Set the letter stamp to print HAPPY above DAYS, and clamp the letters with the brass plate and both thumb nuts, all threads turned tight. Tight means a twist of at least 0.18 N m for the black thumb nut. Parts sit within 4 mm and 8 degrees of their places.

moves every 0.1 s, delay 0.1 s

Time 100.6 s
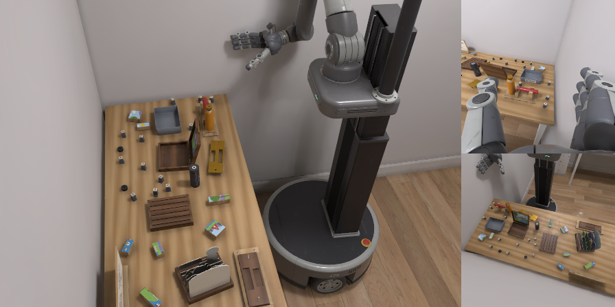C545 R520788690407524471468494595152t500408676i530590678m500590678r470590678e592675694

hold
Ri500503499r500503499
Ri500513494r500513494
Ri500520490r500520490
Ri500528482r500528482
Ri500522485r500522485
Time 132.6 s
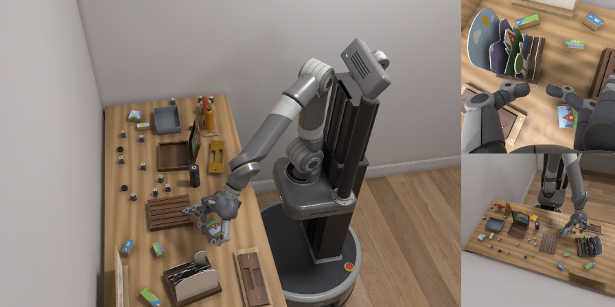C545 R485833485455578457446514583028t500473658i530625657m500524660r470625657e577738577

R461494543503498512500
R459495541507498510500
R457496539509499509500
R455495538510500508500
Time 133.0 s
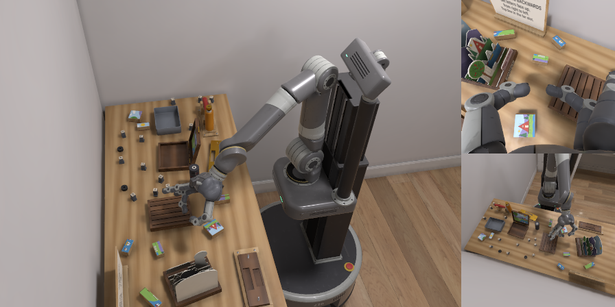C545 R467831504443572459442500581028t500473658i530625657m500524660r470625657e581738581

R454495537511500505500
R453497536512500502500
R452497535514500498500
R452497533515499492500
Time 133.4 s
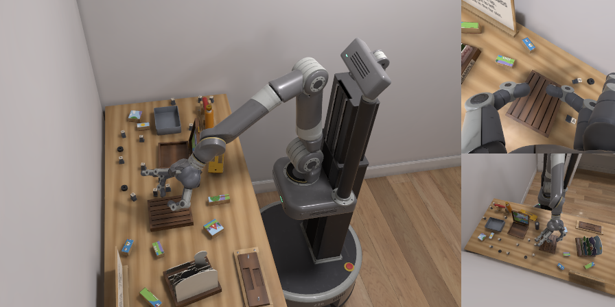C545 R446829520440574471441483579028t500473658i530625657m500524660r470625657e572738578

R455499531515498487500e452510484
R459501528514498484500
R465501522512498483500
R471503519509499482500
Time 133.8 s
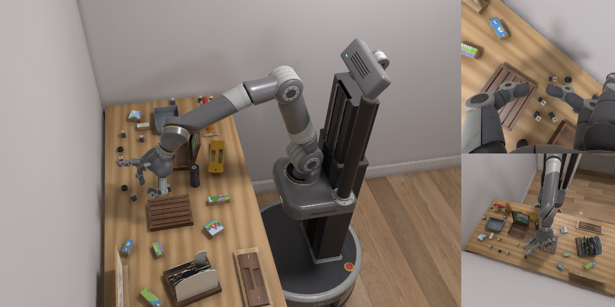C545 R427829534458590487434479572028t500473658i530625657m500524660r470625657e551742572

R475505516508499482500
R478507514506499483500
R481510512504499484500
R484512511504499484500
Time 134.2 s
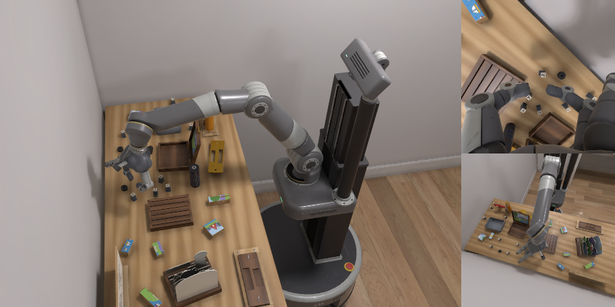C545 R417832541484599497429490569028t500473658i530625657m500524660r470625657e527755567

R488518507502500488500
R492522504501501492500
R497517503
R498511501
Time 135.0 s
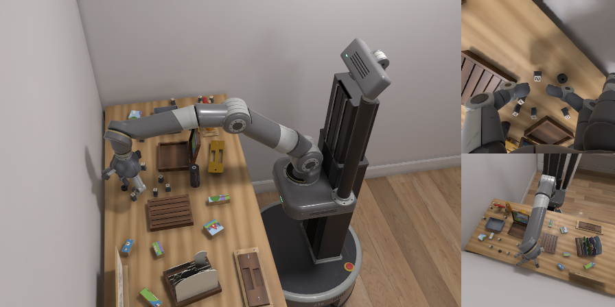C545 R413843544500600500428500569028t500473658i530625657m500524660r470625657e509770564

hold
hold
R501508500t500502500
R501515500t500504499i500498501m500496499r500498501
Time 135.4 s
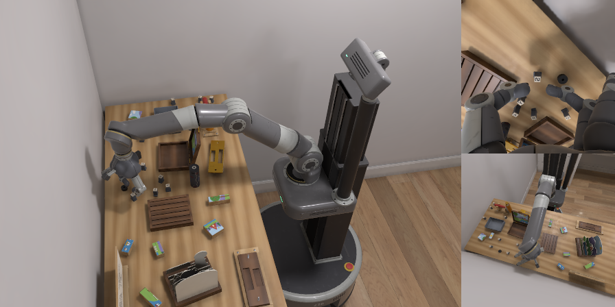C545 R413843544500600500428500569028t500473658i530625657m500524660r470625657e509770564

R501518500t500502500i500500499m500497500r500499500
R500517500t500503499i500499501m500495498r500498501
R500513500t500506498i500495504m500491496r500496504
R500508500t500500501i500501500m500501500r500501499
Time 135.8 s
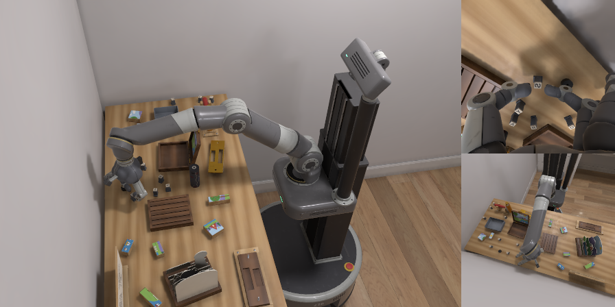C545 R413851544500600500428500569021t500476657i530624657m500521659r470623658e509771564

R501504500t500499501m500503502r500502498
hold
hold
R500499500r500501500
hold
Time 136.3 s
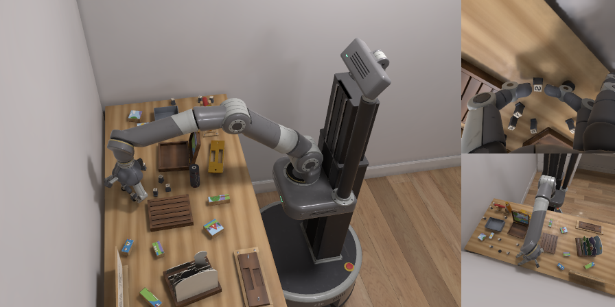C545 R413853544500600500428500569022t500477658i530624658m500522660r470624657e509771564

hold
Rt500505500m500495500
hold
Rt500505500m500495500
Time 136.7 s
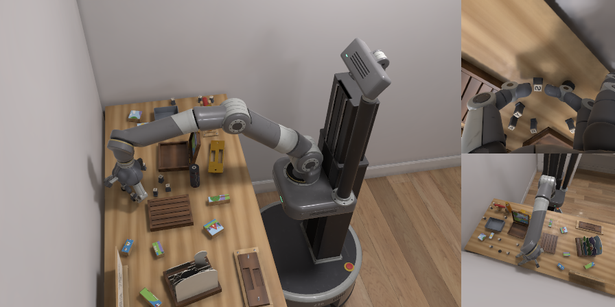C545 R413853544500600500428500569021t500477658i530624658m500521660r470625657e509771564

Rt500504500m500495500
Rt500503500m500495500
Rt500503500m500495500
Rt500499500m500499500
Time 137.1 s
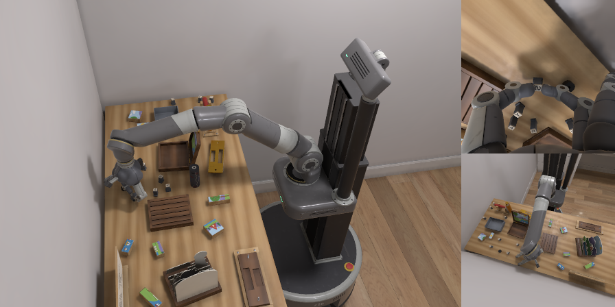C545 R413853544500600500428500569010t500482658i530624658m500515660r470625657e509771564

Rt500500499i500499500m500497498r500499501
Rt500501498i500496504m500496497r500495504
Rt500503498i500494505r500493506
R500499500i500495504r500493506
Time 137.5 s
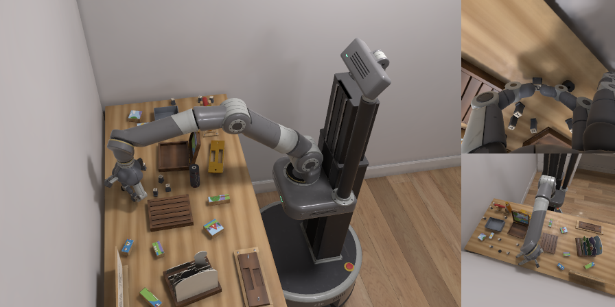C545 R413852544500600500428500569008t500482658i530620661m500513660r470622660e509771564

R500497500i500496503m500497499r500492506
R500494500i500495504r500494504
R500489500i500495503r500497502
R505485496500498503500r500496503
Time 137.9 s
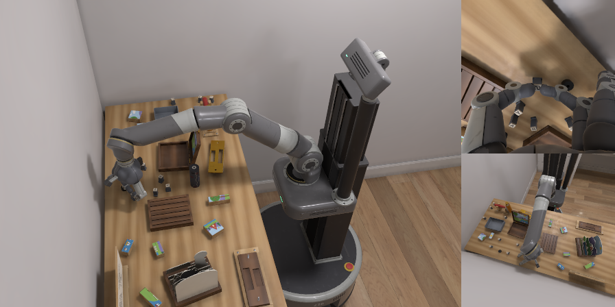C545 R413851544500600500428500569008t500482658i530615665m500513660r470613667e509771564

R512481490499494508500i500499501r500494504
R519481484498490513500i500496503r500495503
R523486480498485517500
R527490478498480519500i500499500r500498501
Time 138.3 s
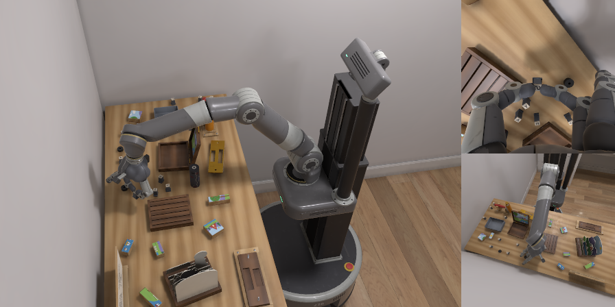C545 R418843539485599497421490560008t500482658i530611668m500513660r470608670e520760565

R529492477499477519500i500501499m500496498r500498501
R530493477501476518500i500500499
R530495475502475516500i500497502
R531495475503475516500
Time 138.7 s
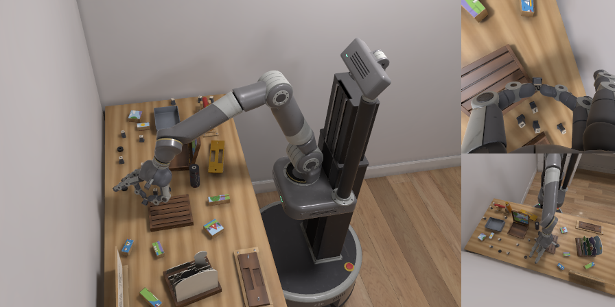C545 R431840528461591487411466530008t500482658i530609669m500513660r470606671e543746570

R531496476504475516500i500497502
R533496476505475515500
R533496476507474514500
R533496476508474513500
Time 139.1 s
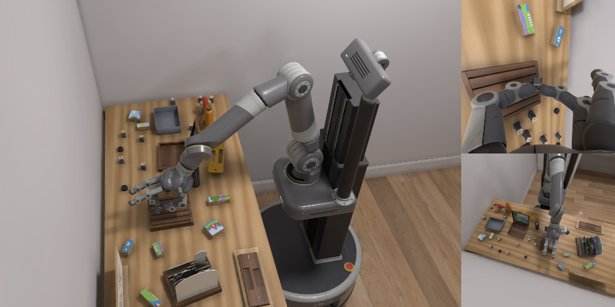C545 R445838517447581475418444492008t500482658i530606671m500513660r470606671e559740574

R532497476509475512500
R532497476510475512500
R532496476510474511500
R533496476511474510500
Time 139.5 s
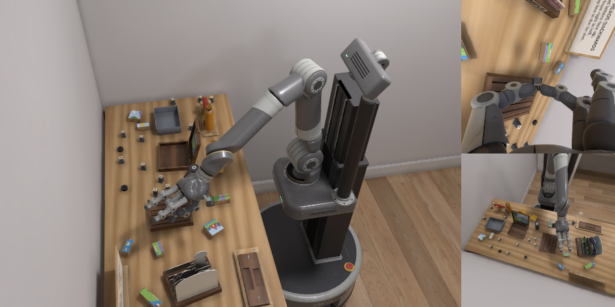C545 R459836506443575465441434453008t500482658i530606671m500513660r470606671e571738577

R532496477512475510500
R531496477512475510500
R531497478512475510500
R530497478512474511500
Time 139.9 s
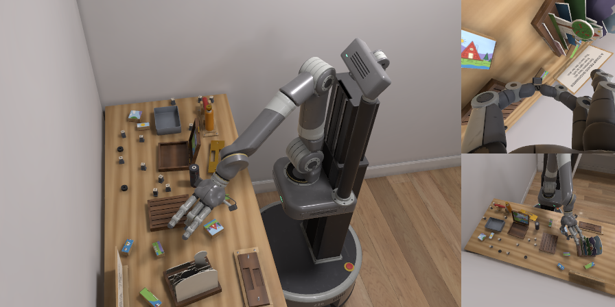C545 R473834496447573457476438425008t500482658i530606671m500513660r470606671e578738579

R530497478512474511500
R530496479511475511500
R529496479511475512500
R529496479511475512500
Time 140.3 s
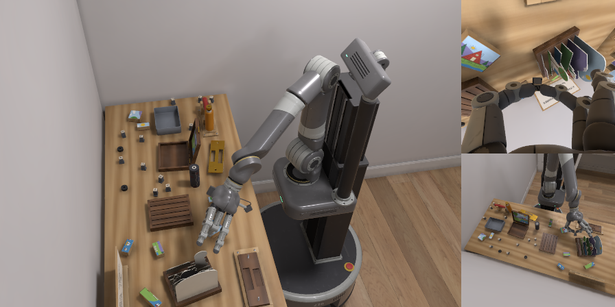C545 R487833486452572451518453414008t500482658i530606671m500513660r470606671e583738581

R528496479512475511500
R528497479513475511500
R527497479514475510500
R526496479514475509500
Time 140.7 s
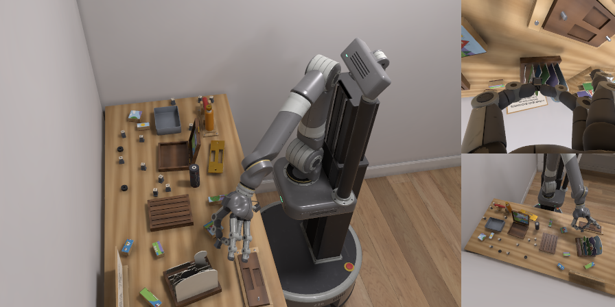C545 R500831476459574448558477422008t500482658i530606671m500513660r470606671e584738583

R526497479515476508500
R525497479516476507500
R524497480517476506500
R523498481518477505500
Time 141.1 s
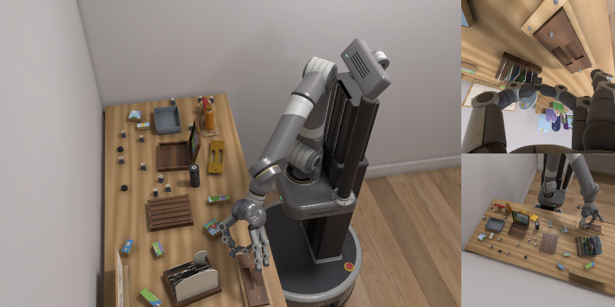C545 R511830467468582453585502447008t500482658i530606671m500513660r470606671e581738580

R523499480519477504500
R522499480519477503500
R521500481520478502500
R521502482520479501500
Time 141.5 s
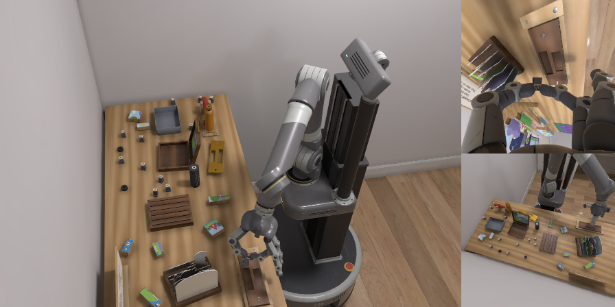C545 R521830459477592469597518483008t500482658i530606671m500513660r470606671e573738570

R519505482520481500500
R517508484519485500500
R513513488514491500500
R509515492509496499500
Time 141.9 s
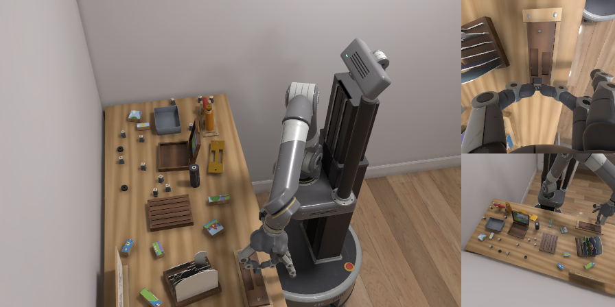C545 R530832452482598492597519515008t500482658i530606671m500513660r470606671e564743554

R505512497
R502509499
R500505501
R499503501
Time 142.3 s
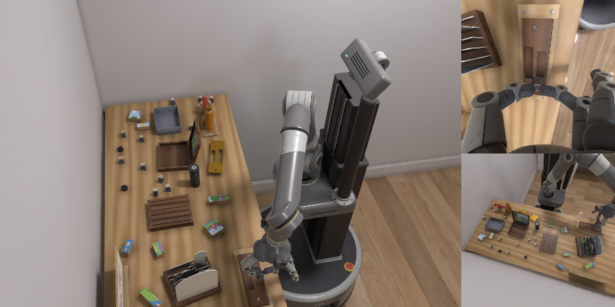C545 R532837451483599497597517518008t500482658i530606671m500513660r470606671e561746547

hold
R500500500
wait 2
R500504501
R500508502501501499500
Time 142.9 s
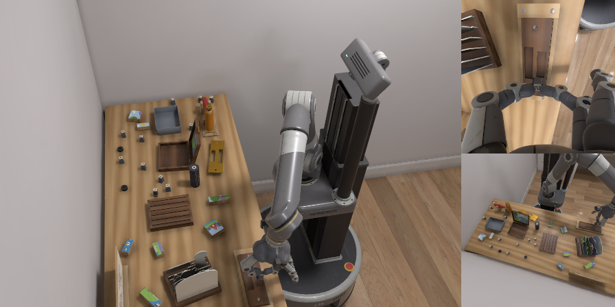C545 R531838451483599497597517518008t500482658i530606671m500513660r470606671e561746547

R500510502
R500511501
R500511500
R500511500
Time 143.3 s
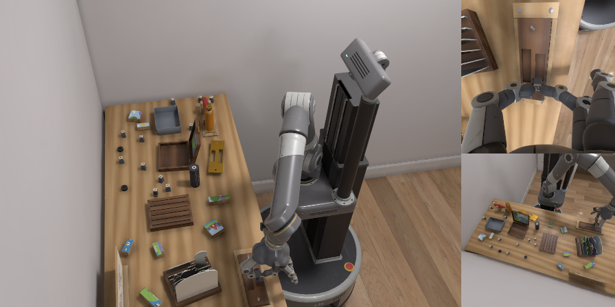C545 R531842451484599498597516517008t500482658i530606671m500513660r470606671e560747546

R500509500
R500505500
R500503500
R500503500
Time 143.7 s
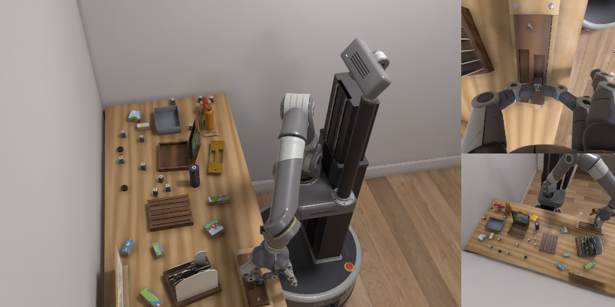C545 R531846451484599498597516517008t500482658i530606671m500513660r470606671e559747545

R501502499
R501501499
R501501499
R500502499500500499500
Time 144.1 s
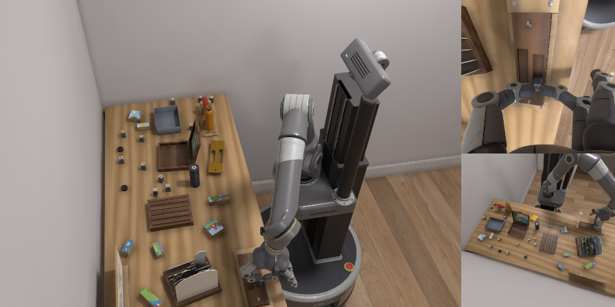C545 R532847451484599498597516517008t500482658i530606671m500513660r470606671e559747545

R500502499501500496500
R499501500501500495500
R497500500501500494500
R498500500501500494500
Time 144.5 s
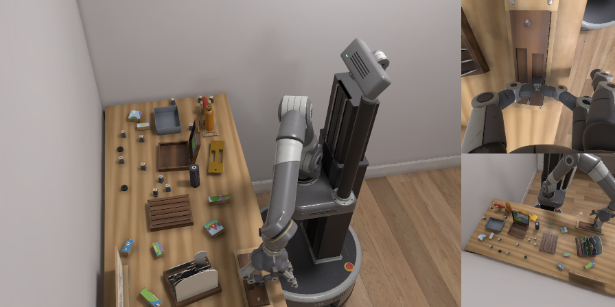C545 R532848451488599499598512517008t500482658i530606671m500513660r470606671e557748544

R498501499501500496500
hold
hold
Rt500502499m500497499
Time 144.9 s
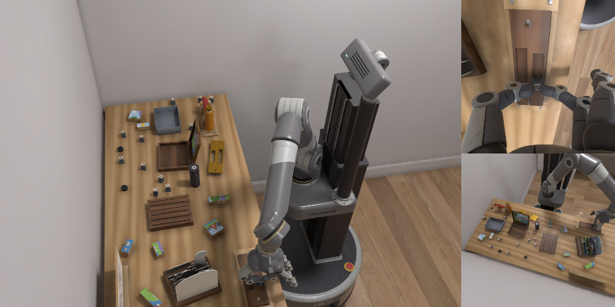C545 R531848450494600500598505517008t500482658i530606671m500513660r470606671e555750542

Rt500501500m500499500
Rt500499500m500501500
Rt500497500m500502500
Rt500496500m500504500
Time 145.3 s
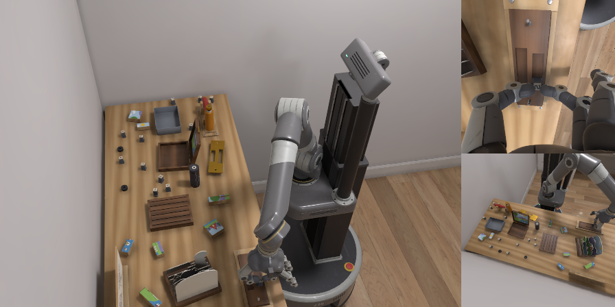C545 R531848450494600500598506517008t500482658i530606671m500513660r470606671e555750542

Rt500491500i500507495m500510500r500507496
Rt500493500i500513491m500510500r500513491
Ri500515489r500514490
Ri500512491r500511491
